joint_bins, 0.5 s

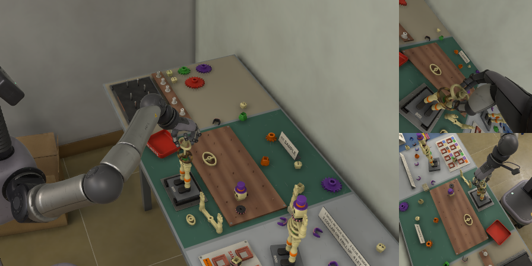R joints 147 47 50 101 -85 -68 58, 533 -179 203, 0 0 -100, 98 -19 0, 29, tips 13 18 104, 20 60 105, 5 60 105, -9 34 51. Torso joints 616. Base. Camera -83 -1155 1245, 43 62 -66, 83 -56 1

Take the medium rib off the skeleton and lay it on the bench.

122 93 142 104 144 121 137 46 128 128 128 128 128 128 128 128 128 128 129 126 128 128 128 128
